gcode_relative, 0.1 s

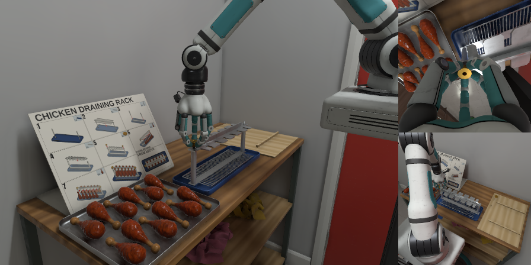R 499 312 942, 0 0 -100, -95 -31 0, 23, tips 0 -19 146, 18 -6 146, 12 16 146, -11 16 146, -19 -6 146. Base. Camera -10 964 1234, 57 -76 -30, -80 -60 2

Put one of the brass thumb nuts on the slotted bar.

G91 G1 X0.2 Y0.1 Z-2.5 A0.0 B0.0 C0.0 S7.9
